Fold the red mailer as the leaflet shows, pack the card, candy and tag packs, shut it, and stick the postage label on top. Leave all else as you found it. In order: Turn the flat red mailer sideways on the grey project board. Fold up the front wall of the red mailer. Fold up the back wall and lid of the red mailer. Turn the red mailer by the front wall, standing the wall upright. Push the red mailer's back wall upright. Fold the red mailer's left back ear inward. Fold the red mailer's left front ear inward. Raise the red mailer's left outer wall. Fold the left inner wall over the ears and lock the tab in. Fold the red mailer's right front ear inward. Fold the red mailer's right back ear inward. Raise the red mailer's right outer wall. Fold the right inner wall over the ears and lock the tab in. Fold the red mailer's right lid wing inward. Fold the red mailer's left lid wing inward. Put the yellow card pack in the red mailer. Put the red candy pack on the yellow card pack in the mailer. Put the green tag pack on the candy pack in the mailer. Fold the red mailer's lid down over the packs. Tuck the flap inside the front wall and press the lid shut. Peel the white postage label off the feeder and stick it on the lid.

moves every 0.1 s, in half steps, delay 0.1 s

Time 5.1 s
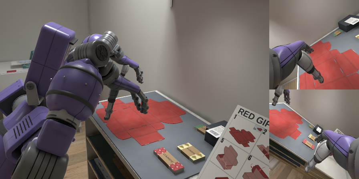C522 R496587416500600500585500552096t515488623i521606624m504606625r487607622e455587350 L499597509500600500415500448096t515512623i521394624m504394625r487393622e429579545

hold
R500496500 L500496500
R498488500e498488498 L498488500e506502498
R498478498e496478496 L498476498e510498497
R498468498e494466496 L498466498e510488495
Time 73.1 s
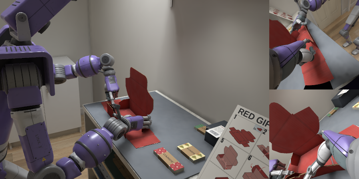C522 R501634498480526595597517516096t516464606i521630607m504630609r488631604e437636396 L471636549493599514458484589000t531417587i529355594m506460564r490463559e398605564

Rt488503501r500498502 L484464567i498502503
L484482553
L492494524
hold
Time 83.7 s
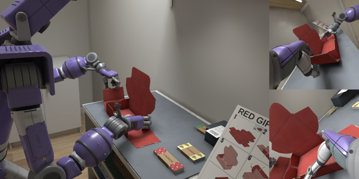C522 R502635499480526594597519515096t515463606i522630607m504630609r488631605e437636397 L475625556531592477427538556022t517478606i517427607m506457574r490460566e378613563

Rr500500499 L457510563
L479506532
Rr499500500
Rm501500499
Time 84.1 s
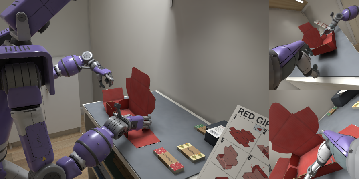C522 R502635499480526594597519515096t515463606i522630607m504630609r488631604e437635397 L466627569531592477427539556022t517479606i517427607m506457574r490460566e372610565

hold
Lt500500501i499499502
Lt501505509i498493511
Lt501516516i497481516
Lt499526515i499475513
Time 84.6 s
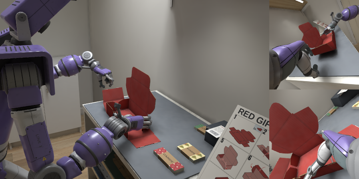C522 R502635499480526594597519515096t515463606i522630607m504630608r487631604e437636397 L466627569530592477427538556025t517480609i516424612m506457574r490460566e373610565

Rm500500501 Lt501526507i501481505
Rt494504502 Lt499515501i501488499
Lt498507499
Lt498503499i500497499
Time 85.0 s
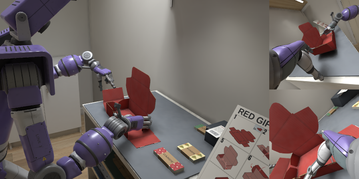C522 R502635499480526594597519515096t515464606i522630607m504631608r487631604e437636397 L466627569530592477427538557067t517509624i515397625m506457574r490460566e373610565

hold
L500510497t500490501i500505502
L494524491t500484502i500511502
Rt494503502 L491534489500502500500t499484501i500511501
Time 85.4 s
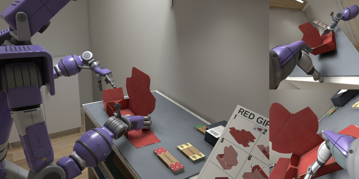C522 R502635499480526594597519515096t515464606i522630607m504631608r487631604e437636397 L466628569530592477427538557068t515509623i515395624m506457574r490460566e372610565

L491536489t499488500i500512500
L500524483500504500500t500489500i500511500
L511504474500506500500t500488500i500512500
L519486470500508500500t500494500i500512500
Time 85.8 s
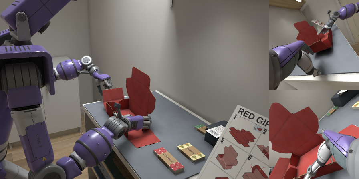C522 R502635499480526594597519515096t515464606i522630607m504631608r487631604e437636397 L464634566530592476428538558041t515491625i515412625m506457574r490460566e370613563

L522478469t500497500i500504500
L519476470500504500500t500498500i500505500
L521476468500504500500
Rt493503501 L521482468499504502500i500504500
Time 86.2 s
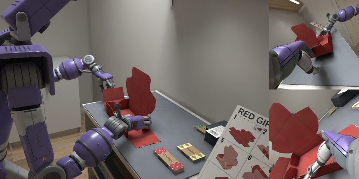C522 R502635499480526594597519515096t515464606i522630607m504630608r487631604e437636397 L469630559529592475430538561030t515484625i515422626m506457574r490460566e374613563

L522484466500504500500t501489498i501512498m500500498r500500498
Rm499500499 L523488465t500499500i500500499m499500500r500500499
L523490465500502500500i500497500m500500501r500500501
L521492464500504500500r500500501
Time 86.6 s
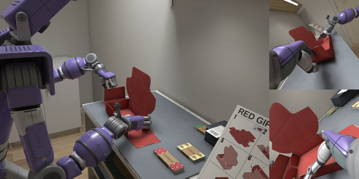C522 R502635499480526594597519515096t515463606i522630607m504630608r487631604e437636397 L474626550528593475432538563021t515479624i515429624m506457573r490460565e379613562

L522496462500504500500t500502500
L524500460i499498501
Rm500500501 L524502463500502500500
L522506462
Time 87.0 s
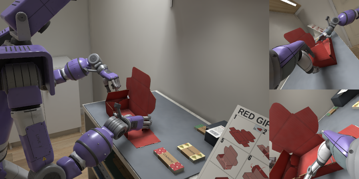C522 R502635499480526594597519515096t515463606i522630607m504631607r487631604e437636397 L478625543527593474433537564026t515482624i515425625m506457574r490460566e383614561

Rm500499501 L521508464502500501500i500499500
L519514467504500505500
Rt493503502 L517522473507500507500
L511522481507500507500
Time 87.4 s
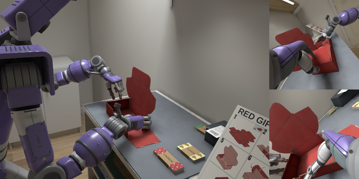C522 R502635499480526594597519515096t515463606i522630607m504630608r487631604e437636397 L482627536526593475433536565026t515482624i515424626m506457574r490460566e387616559

hold
Rt493503502 Li500500499
hold
hold
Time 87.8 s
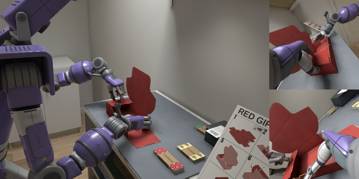C522 R502635499480526594597519515096t515464606i522630607m504630608r487631604e437636397 L483630533523595478432531566027t515482624i515424626m506457574r490460566e389616558

Rt493503501 Lt500499500
Rm501500500 L500506503t500495500i500504500
L500512507502500501500
L500514507t500501500
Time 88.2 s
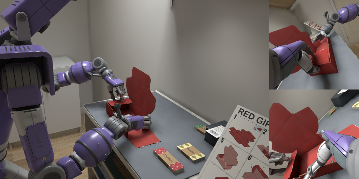C522 R502635499480526594597519515096t515464606i522630607m504630608r487631604e437636397 L483630533523595478432531566025t515481624i515424625m506457574r490460566e389616558

L498514506502500504500t500502500i500504500
L498512506
Rt492503501m500500499 L498512506502500501500i500504500
L498512506502500501500t501495499i501504499
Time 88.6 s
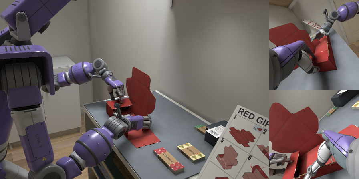C522 R502635499480526594597519515096t515464606i522630607m505630608r487631604e437636397 L483632535521596479431529567024t515480624i515427625m506457574r490460566e389616558

L498512506503500502500t501492499i501507499m500500498r500500498
Rm499500500 L498514506m500500497
L498514506r500500498
L498512506500500503500t500497500i501507499m500500498
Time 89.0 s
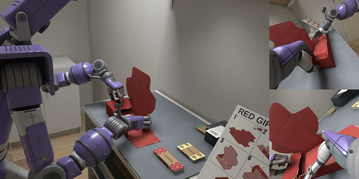C522 R502635499480526594597519515096t515463606i522630607m504631607r487631604e437636397 L482635536520596481431528567016t516473623i515428625m507457572r490460564e388616558

L498512506502500504500i501507499r500499499
Rm500499501 Lt500497499i501507499
Rt493504502 L499506502503500502500t500497499i501507499r500500499
L500504500502500501500t500496499i501508499r500500499
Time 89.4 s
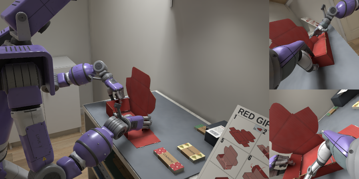C522 R502635499480526594597519515096t515463606i522630607m504630608r487631604e437636397 L482637536519597482431526567011t516470623i516432625m507457571r490459563e388616558

L499502502498500499500t500496500i501508499m500500499
L499502502493500493500t500495499i501509498r500500499
L498502503488500489500t500494499i501510498m500500499r500500499
L498500503485500487500t500494498i501510497m500500499
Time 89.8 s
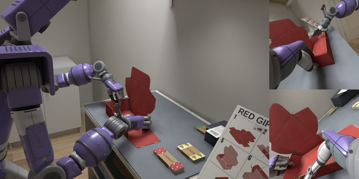C522 R502635499480526594597519515096t515464606i522630607m504630608r487631604e437636397 L482637537520596481431528567005t516466623i516436625m507457570r490459562e387617558

L498500503488500486500t501492498i501509497m500499498r500499498
Rt493503502m500500501 L500500503489500487500t501491497i501510497m500500497r500499497
L500500503490500490500m500500497
L500498503493500493500m500500497r500499497
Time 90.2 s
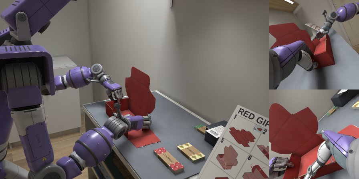C522 R502635499480526594597519515096t515464606i522630607m504630608r487631604e437636397 L481637537529592472435540564001t516464622i516440624m507456568r490458560e384620555

Rm500500499 Lt501491498i501510497m500500497
Li501511497m500499498r500499498
Lt502490497m500499498
Lt502489497i502512496
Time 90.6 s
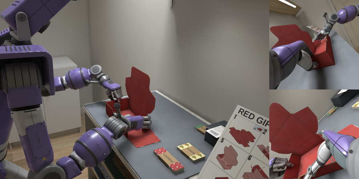C522 R502635499480526594597519515096t515464606i522630607m504630608r487631604e437636397 L481637537532590469436544563001t515464623i516440625m507456564r490457557e383620555

hold
Rt492503501 L500500500
hold
L501498498
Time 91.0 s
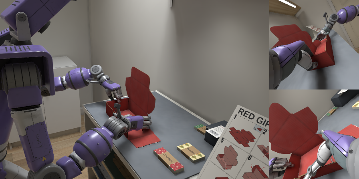C522 R502635499480526594597519515096t515464606i522630607m504630608r487631604e436636397 L481637537532590469436544563001t515464623i516440625m507455563r490457556e383620555

hold
hold
hold
Rm500500501 L500500500498500499500t502487495i502514495
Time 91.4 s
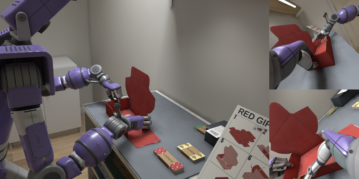C522 R502635499480526594597519515096t515464606i522630607m504630608r487631604e436636397 L481637537532590470436544563001t515464623i516440625m507455563r490457556e383620555

L500500500497500498500t503483494i503517494
L500502500495500496500t503485495i503515495r500500499
Lt503489496i502511496
Lt503485494i502514494
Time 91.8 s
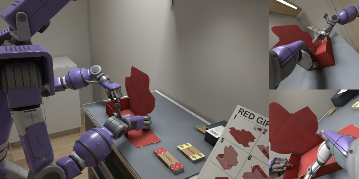C522 R502635499480526594597519515096t515464606i522630607m504630609r487631604e436636397 L481637537533589468437547562000t515464623i517441625m507455563r490457556e383621554

L501500498498500499500t503482493i503518492
Lt503479492i503521491
Rm499500499 Lt503476489i503523489
Lt504473488i504525488
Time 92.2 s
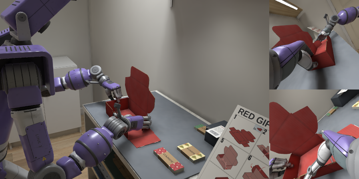C522 R502635499480526594597519515096t515464606i522630607m504630609r487631604e437636397 L481637537534588467437547562000t515463623i516442624m507455563r490457555e383621554

L500502500498500499500t505472486i505525487
L500502500495500496500t505473487i505523488
L500502500495500494500
Rm501500500 L500500500495500494500
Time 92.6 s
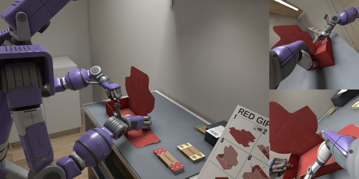C522 R502635499480526594597519515096t515464606i522630607m503630608r487631604e437636397 L481637537536587465438550561000t515461622i516444624m507455563r490457555e382622553

hold
hold
L502500497504500505500
L504500498509500511500t504481492i503517492
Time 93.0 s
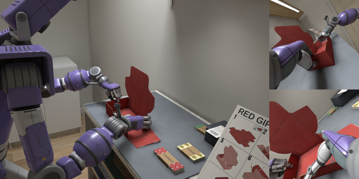C522 R502635499480526594597519515096t515464606i522630607m504630608r487631604e436636397 L481637537535587466438549561000t515461622i516444624m507455563r490457555e382622554

L505500496514500515500t504488496i502511496
Rm500500501 L504500495516498516500t504492498i501506498
L504500495519498518500t503495498i500503499
L504502495519500521500t503496499i500501500
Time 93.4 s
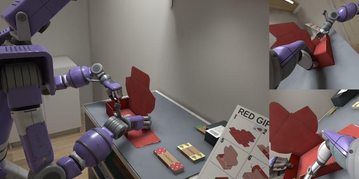C522 R502635499480526594597519515096t515464606i522630607m504631608r487631604e437636397 L482637537525594477433534566000t515462623i516444624m507455563r490457555e385618557

L505502496519500521500t503498499i500499500
L504502498517500517500t503499500i500498501m500500501r500500501
Rm500500499 L502502497512500511500t502500500m500500502r500501502
Lt500500501i500501500m500501503r500501503
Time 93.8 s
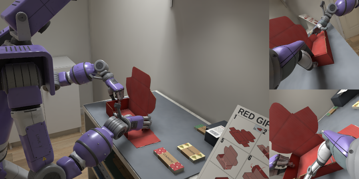C522 R502635499480526594597519515096t515464606i522630607m504631609r487631604e437636397 L482637537514598487430519569000t516463623i516442625m507455563r490457556e390615559

L500500500m500501503r500501503
Lm500500503r500501503
hold
Rm500499501 Lm499500502
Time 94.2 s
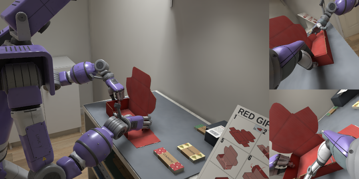C522 R502635499480526594597519515096t515464606i522630607m504631608r487631604e437636397 L482637537513598488430517569000t515464624i516442624m507456567r490459560e391614559

Lr500500501
R500500500500500500500 Lm500500502
Lr500500501
R502502501 Lm500500501
Rt496502500
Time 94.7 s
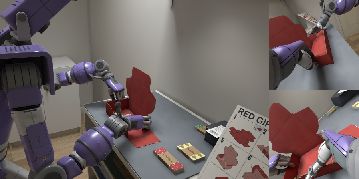C522 R502634499479527594597521515096t512465607i522630607m504631608r487631604e437636397 L482637537513598488430517569000t515464624i516443624m507456569r490459561e390615559

Rt497501500
R498506499
R497512498501500496500t498501501 L500502500
R497516498502500494500t498501501 L500504500r500500501
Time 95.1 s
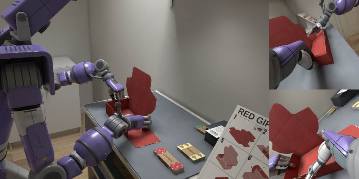C522 R502634499480526594597520515096t513465606i522630607m504630608r487631604e437636397 L482637537513598488430517569000t515464624i516443624m506456569r490459561e390614559

R497516498t498501501
R498514499502500497500
Rt494502501
Rt493502501m499500500
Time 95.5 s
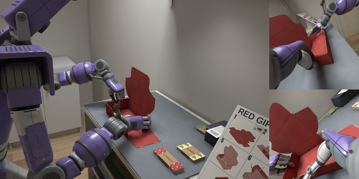C522 R501635499480526594597518516096t518463606i522630607m504630608r487631604e436635396 L482637537513598488429518569000t515464624i516443624m506456569r490459562e390615559

Rt492502501 Lt500495498i500504499m500500501
L502504501498500499500t501486495i502513495m500501500r500500499
Rt491502501 L502504501495500496500t503476490i504523490m500500498r500500498
L500504500490500493500t504471486i505527486m500500497r500500497
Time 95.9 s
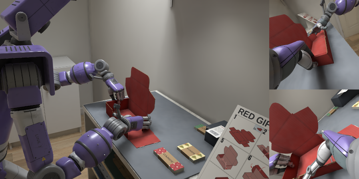C522 R501635499480526594597518516096t518463606i522630607m504631608r487631604e436635396 L482637537513598488430518569000t515463623i516445624m506456569r490459562e390615559

Rt490502500 L499502502488500489500m500500497
L499502502487500488500t505471486m500500497r500499497
Rt489502500 L499500502486500485500m500500497
L499500502486500485500t505475488i504524487r500499498
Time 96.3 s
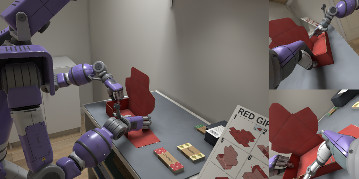C522 R501635499480526594597518516096t517463606i522630607m504631608r487631604e436635396 L481638537520596480431528567000t514461623i517446624m506456566r490458559e387617558

L499498502488500486500t506472486i505527485m500499498r500499498
Rt489503501 L500498503487500488500t506473487i505527485
Rm500499499 L500500503490500490500t505476489i504524487
L502500501t505477490i504523488
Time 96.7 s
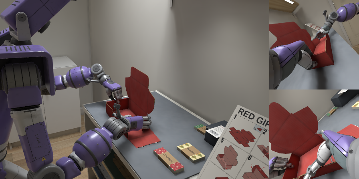C522 R501635499480526594597519515096t516463606i522630607m504631608r487631604e436636396 L481637537529591472435541564000t514461623i516445624m506455563r490457556e384619556

Lt506476489i505524487
Rt489503501 L500500500498500499500t505483494i502518492m500500499
Rm500500501 Lt505481492i503520490
Rt488503501 L502500501t506477490i505524488
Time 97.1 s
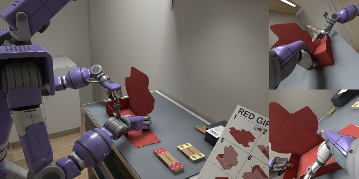C522 R501635499480526594597519515096t516463606i522630607m504630607r487631604e436636396 L481637537531590470436544563000t514461623i516444625m506455562r490457556e383620555

L503500500500500503500t505482493i503519491m500499499r500499499
L504502498509500511500t504491497i501511496m500499498r500499498
L505506494519500518500t504496499i499506498
L505510494522500524500i498507497m500500501
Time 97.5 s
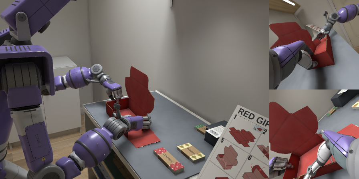C522 R501635499480526594597519515096t516464606i522630607m504630608r487631604e436636396 L482637537528592472434539564000t516461623i520444625m506454561r490456555e384619556

L505512494522500524500i500507498r500500501
Rt487503500 L504518495519500521500
Rr501500500 L502520497514500515500
L501520498
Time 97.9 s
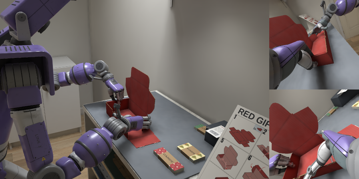C522 R501635499480526594597519515096t516463606i522630607m504631608r487631604e436636397 L482638537514598487430519568000t515462623i516444625m506454561r490456555e390615559

Rt488503501 Li501505498m500501501
Rm500499501 Lt504496499m500501502
Rr500499500 Lr500501501
hold
Lt503496499i500504498m500500502
Lt502497500i500503499
Lt500499500i500501500m500500501
L500516500t500501500i500499500m500500501
